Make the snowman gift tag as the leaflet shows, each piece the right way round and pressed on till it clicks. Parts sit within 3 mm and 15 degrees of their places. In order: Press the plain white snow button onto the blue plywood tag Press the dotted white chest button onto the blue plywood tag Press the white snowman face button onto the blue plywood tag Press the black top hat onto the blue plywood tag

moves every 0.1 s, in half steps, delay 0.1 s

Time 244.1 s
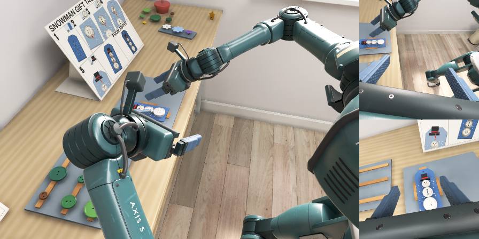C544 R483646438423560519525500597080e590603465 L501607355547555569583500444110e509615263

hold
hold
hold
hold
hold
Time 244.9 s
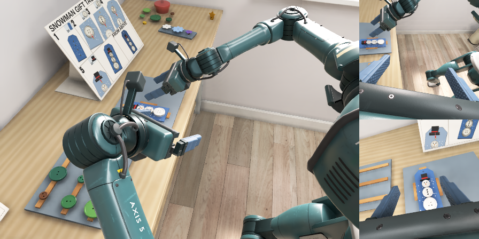C544 R483646438423561519525500597080e590603465 L501607355547556569583500444110e509615263

done
